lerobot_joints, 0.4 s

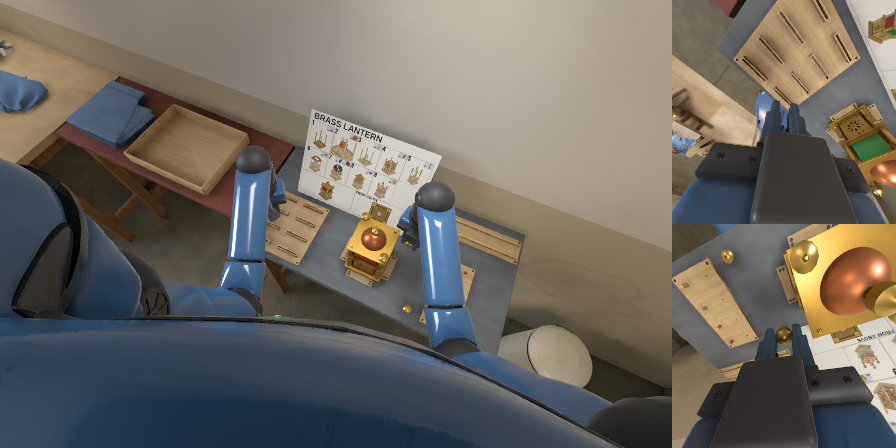R joints -17 7 99 0 -107 -141, 460 -97 185, 0 0 -100, 38 93 0, 24. L joints 13 4 104 0 -108 13, 450 298 189, 0 0 -100, 42 -91 0, 13. Torso joints 823. Base. Camera 91 16 948, 43 12 -89, 26 -97 0
{"right_j1.pos": -17.3, "right_j2.pos": 7.4, "right_j3.pos": 99.3, "right_j4.pos": 0.0, "right_j5.pos": -106.8, "right_j6.pos": -140.7, "right_grip.pos": 25, "left_j1.pos": 12.5, "left_j2.pos": 4.4, "left_j3.pos": 103.8, "left_j4.pos": 0.0, "left_j5.pos": -108.0, "left_j6.pos": 12.5, "left_grip.pos": 14, "t1.pos": 822.9, "forward.pos": 0.0, "left.pos": 0.0, "turn_left.pos": 0.0}

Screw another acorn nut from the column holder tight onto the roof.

{"right_j1.pos": -20.4, "right_j2.pos": 12.5, "right_j3.pos": 96.6, "right_j4.pos": 0.0, "right_j5.pos": -109.0, "right_j6.pos": -154.1, "right_grip.pos": 0, "left_j1.pos": 12.5, "left_j2.pos": 4.4, "left_j3.pos": 103.8, "left_j4.pos": 0.0, "left_j5.pos": -108.0, "left_j6.pos": 12.5, "left_grip.pos": 14, "t1.pos": 823.0, "forward.pos": 0.0, "left.pos": 0.0, "turn_left.pos": 0.0}
